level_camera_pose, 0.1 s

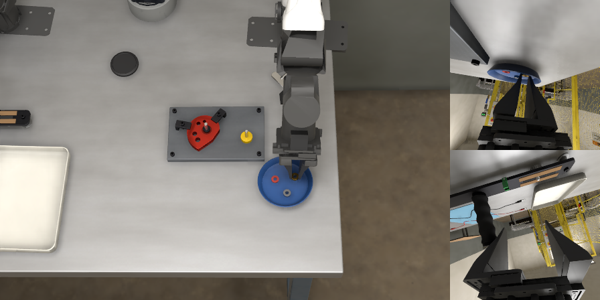R -547 1158 658, 10 59 -80, 99 -10 5, 75. L 70 1256 525, -4 74 -67, 100 1 -5, 13. Camera 1273, -4 91 41, 100 5 0
R363790415510559420599490505075 L517814381496574433600501495013

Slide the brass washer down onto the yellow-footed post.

L517812382496575434600501495003
